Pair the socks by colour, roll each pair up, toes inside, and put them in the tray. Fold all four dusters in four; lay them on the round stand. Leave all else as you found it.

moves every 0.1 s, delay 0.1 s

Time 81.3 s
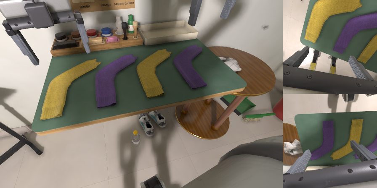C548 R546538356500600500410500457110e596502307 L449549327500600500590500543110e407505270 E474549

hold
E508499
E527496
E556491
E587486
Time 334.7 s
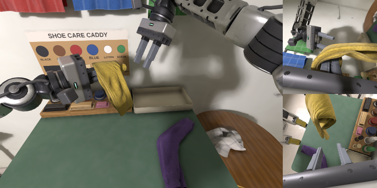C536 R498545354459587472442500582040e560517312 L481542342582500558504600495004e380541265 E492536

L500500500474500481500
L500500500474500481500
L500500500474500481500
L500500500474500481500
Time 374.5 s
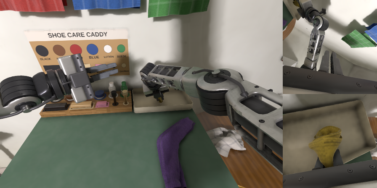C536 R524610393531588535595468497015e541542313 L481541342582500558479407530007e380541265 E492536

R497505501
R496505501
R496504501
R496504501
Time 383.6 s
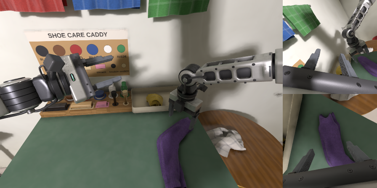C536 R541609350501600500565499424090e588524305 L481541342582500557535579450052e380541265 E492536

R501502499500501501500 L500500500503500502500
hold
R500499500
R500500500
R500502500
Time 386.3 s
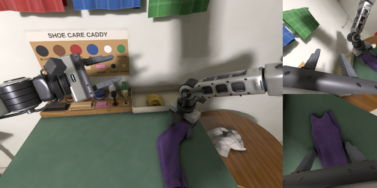C536 R541620350500600500564500423079e586530306 L481541342582500557534581452052e380541265 E492536

R500501500500500500497
R500501500500500500497
R500501500500500500497
R500501500500500500497
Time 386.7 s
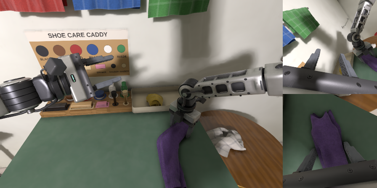C536 R541620350500600500564500423074e586530306 L481541342582500557534581452052e380541265 E492536

R500501500500500500497
R500501500500500500497
R500501500500500500497
R500501500500500500497
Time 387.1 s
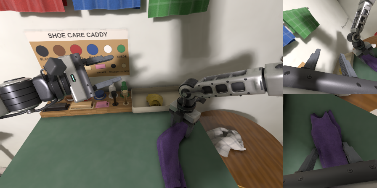C536 R541620350500600500564500423068e586530306 L481541342582500557534581452052e380541265 E492536

R500501500500500500497
R500501500500500500497
R500501500500500500497
R500501500500500500497
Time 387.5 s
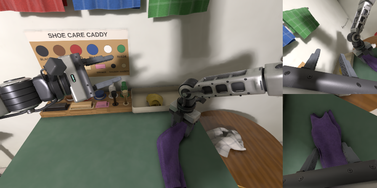C536 R541620350500600500564500423063e586530306 L481541342582500557534581452052e380541265 E492536

hold
R500501500500500500497
hold
R500501500500500500497
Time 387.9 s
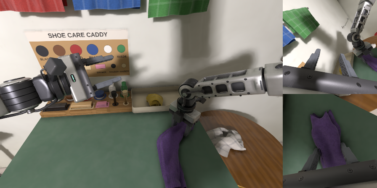C536 R541620350500600500564500423057e586530306 L481541342582500557534581452052e380541265 E492536

R500501500500500500495
R500501500500500500495
R500501500500500500495
R500501500500500500495
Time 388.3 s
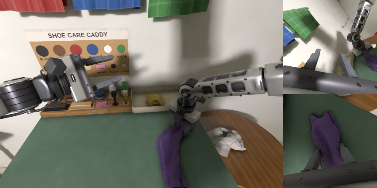C536 R541620350500600500564500423047e586530306 L481541342582500557534581452052e380541265 E492536

R500501500500500500495
R500501500500500500495
R500501500500500500495
R500501500500500500495
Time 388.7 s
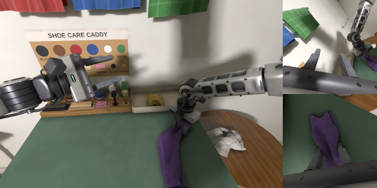C536 R541620350500600500564500423037e586530306 L481541342582500557534581452052e380541265 E492536

R500501500500500500495
R500501500500500500495
R501501500500500500495
R501501500500500500495
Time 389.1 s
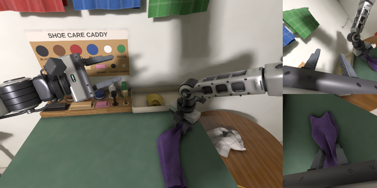C536 R541620350500600500564500423028e586530306 L481541342582500557534581452052e380541265 E492536

R500501500500500500495
R500501500500500500495
R500501500500499500495
R500501500500499500495
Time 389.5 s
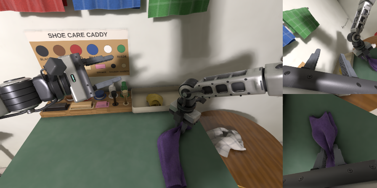C536 R541620350500600500564500423018e586530306 L481541342582500557534581452052e380541265 E492536

R500501501500500500495
R500501500500500500495
hold
R500501500500500500497
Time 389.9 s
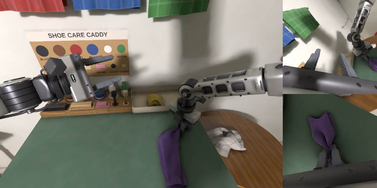C536 R541620350500600500564500424011e586530306 L481541342582500557534581452052e380541265 E492536

hold
hold
hold
R500501501500500500497
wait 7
R500494499
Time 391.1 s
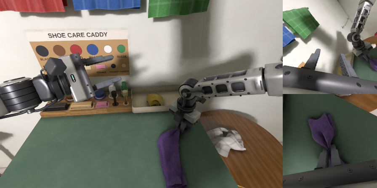C536 R541620350500600500564500423008e586530306 L481541342582500557534581452052e380541265 E492536

R499486498
R497477497
R497471496
R496467496
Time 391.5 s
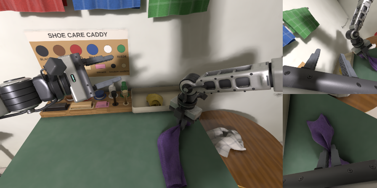C536 R540613349500600500564500424008e588527305 L481541342582500557534581452052e380541265 E492536

R495465495
R494466495500498500500
R494468495500495500500
R493469495499491500500
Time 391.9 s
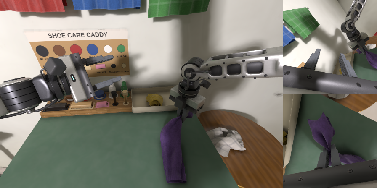C536 R538598346500600500566500425008e590520303 L481541342582500557534581452052e380541265 E492536

R493470495499488500500
R492471494500486500500
R492472494500485500500
R491473495500485500500
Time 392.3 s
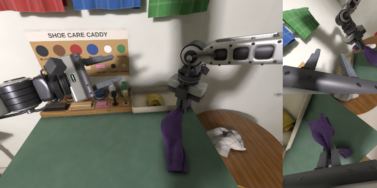C536 R535585344500600500578500438008e590515301 L481541342582500557534581452052e380541265 E492536

R491474495500485500500
R491475495500486500500e495486498
R490475495500486500500e494487499
R490475495500486500500
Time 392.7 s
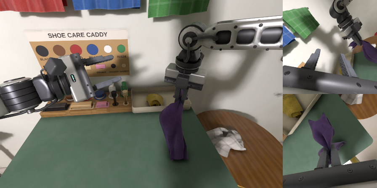C536 R531574342500600500590500456008e589510300 L481542342582500557534581452052e380541265 E492536

R490477495499485500500
R489478495499485500500
R488479495500486500500
R488481496500486500500
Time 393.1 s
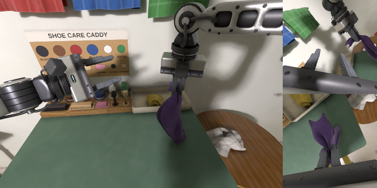C536 R526564340500600500597500477008e587506300 L481542342582500557534581452052e380541265 E492536

R489482496500485500500
R488483497500485500500
R487484497500486500500
R486485498500486500500
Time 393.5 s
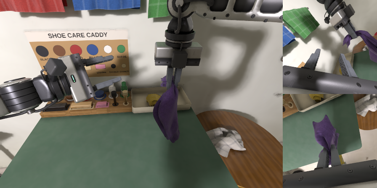C536 R521556338500600500600500499008e583503301 L481542342582500557534581452052e380541265 E492536

R486485499500485500500
R485485499500485500500
R484486500500486500500
R483487500500486500500
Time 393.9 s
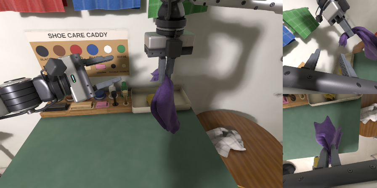C536 R514550338500600500598500520008e578501302 L481542342582500557534581452052e380541265 E492536

R483488501500486500500
R483488502500485501500
R483489502500485500500
R482491502500486500500
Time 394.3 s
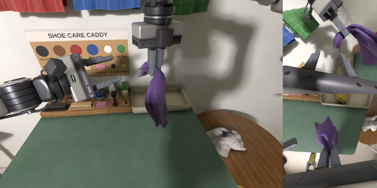C536 R507544338500600500591500541008e571500304 L481542342582500557534581452052e380541265 E492536

R483493502500488500500
R487495502500490500500
R490496501500492500500
hold
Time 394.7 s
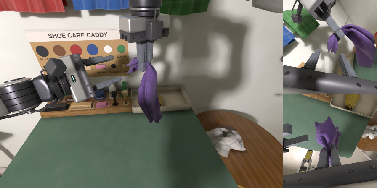C536 R500541339500600500583500556008e563499305 L481542342582500557534581452052e380541265 E492536

hold
hold
R500500500
hold
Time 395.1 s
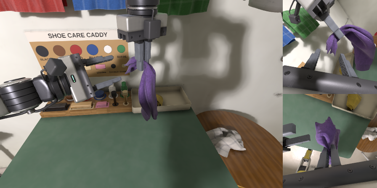C536 R500541339500600500582500557008e562499305 L481542342582500557534581452052e380541265 E492536

hold
hold
hold
hold
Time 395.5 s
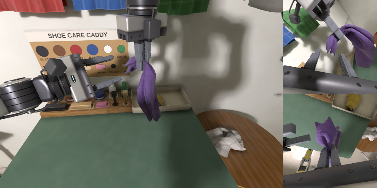C536 R500541339500600500582500557008e562499305 L481542342582500557534581452052e380541265 E492536

hold
hold
hold
hold
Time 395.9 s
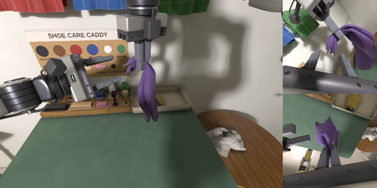C536 R500541339500600500582500557008e562499305 L481542342582500557534581452052e380541265 E492536

hold
hold
hold
hold
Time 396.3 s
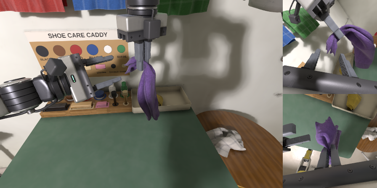C536 R500541339500600500582500557008e562499305 L481542342582500557534581452052e380541265 E492536

hold
hold
hold
hold
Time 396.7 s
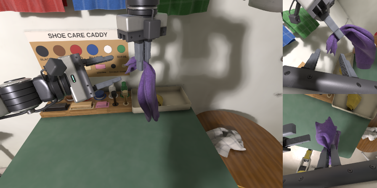C536 R500541339500600500582500557008e562499305 L481542342582500557534581452052e380541265 E492536

hold
hold
hold
hold
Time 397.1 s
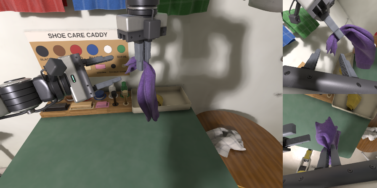C536 R500541339500600500582500557008e562499305 L481542342582500557534581452052e380541265 E492536

hold
hold
hold
hold
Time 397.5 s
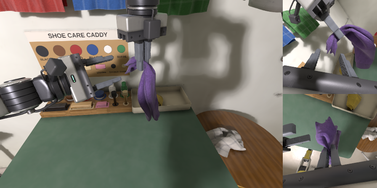C536 R500541339500600500582500557008e562499305 L481542342582500557534581452052e380541265 E492536

hold
hold
hold
R498498498
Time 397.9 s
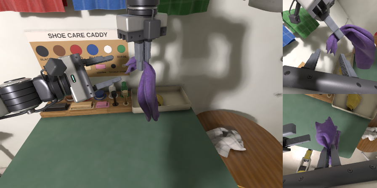C536 R500541339500600500582500557008e562499305 L481542342582500557534581452052e380541265 E492536

R495496496
R491496493e495494497
R489496492501499501500
R488497491
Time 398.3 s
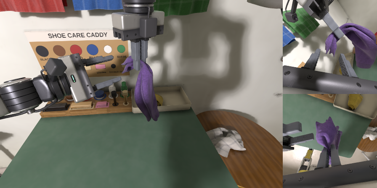C536 R497540337500600500582500557008e560498305 L481542342582500557534581452052e380541265 E492536

R487499490
R486500490
R487500491
R490500493
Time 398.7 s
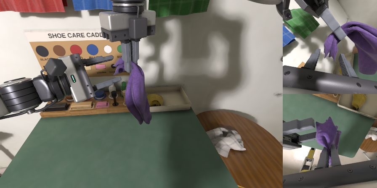C536 R491539333500600501582500558008e557496304 L481542342582500557534581452052e380541265 E492536

R493500495
R496500497
hold
hold
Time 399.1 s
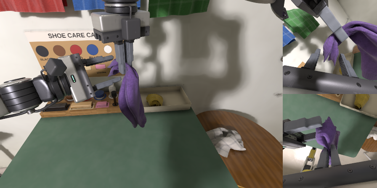C536 R489539331500600501582500558008e555496304 L481542342582500557534581452052e380541265 E492536

R500500500
hold
hold
hold
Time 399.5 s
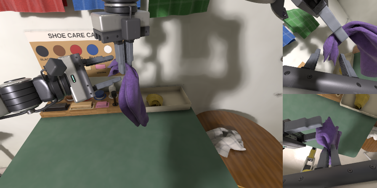C536 R488539331500600501582500558008e555496304 L481542342582500557534581452052e380541265 E492536

hold
hold
hold
hold
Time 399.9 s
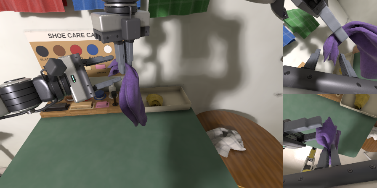C536 R488539331500600501582500558008e555496304 L481542342582500557534581452052e380541265 E492536

hold
hold
hold
hold
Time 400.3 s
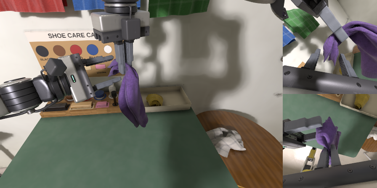C536 R488539331500600501582500558008e555496304 L481542342582500557534581452052e380541265 E492536

hold
hold
hold
hold
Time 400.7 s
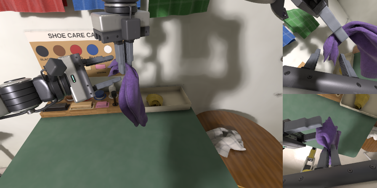C536 R488539331500600501582500558008e555496304 L481542342582500557534581452052e380541265 E492536

hold
L500500500500500500460
L500500500500500500460
R499500499 L500500500500500500462
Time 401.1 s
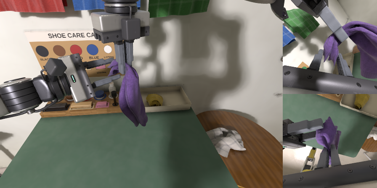C536 R488539331500600501582500558008e555496304 L481542342582500557534581452022e380541265 E492536

R499500499499500500500
R499500499
R499500499
hold
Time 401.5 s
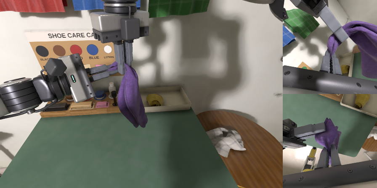C536 R488539331500600500582501557008e555496304 L481542342582500557534581452004e380541265 E492536

R499500500500500499500
R500500500
hold
hold
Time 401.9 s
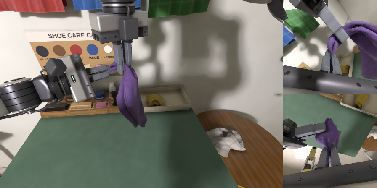C536 R488539331500600500582500557008e554496304 L481542342582500557534581452004e380541265 E492536

hold
hold
hold
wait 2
R501492501500499500540
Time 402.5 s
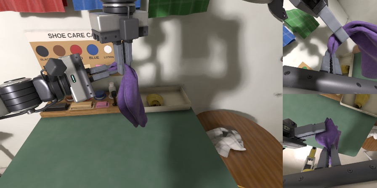C536 R488539331500600500582500557008e554496304 L481542342582500557534581452004e380541265 E492536

R503485503500499501540
R508482506500497501540
R513484509500494500540
R513491511500490500537
